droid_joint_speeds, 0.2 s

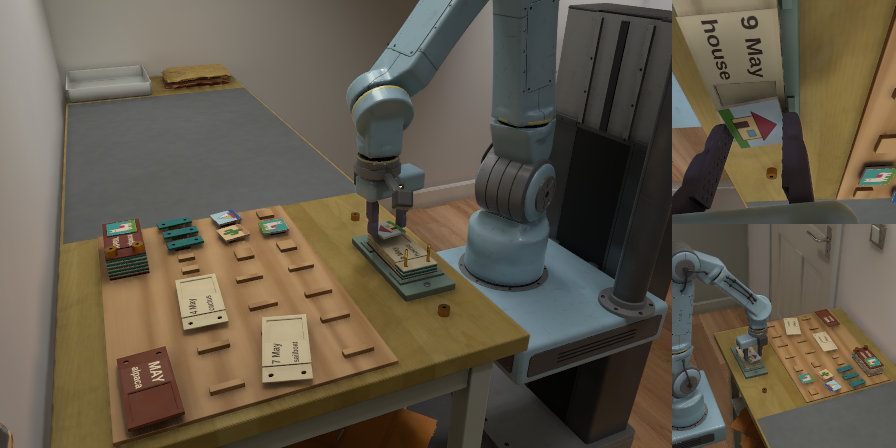R joints -22 2 -16 137 -11 47 74, 354 35 838, 1 0 -100, 99 15 1, 43. Torso joints 334. Camera 714 749 1247, -34 -83 -45, -92 38 -1

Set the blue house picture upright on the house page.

[-0.05, -0.04, 0.03, 0.04, -0.04, -0.01, 0.58, 0.44, 0.000]
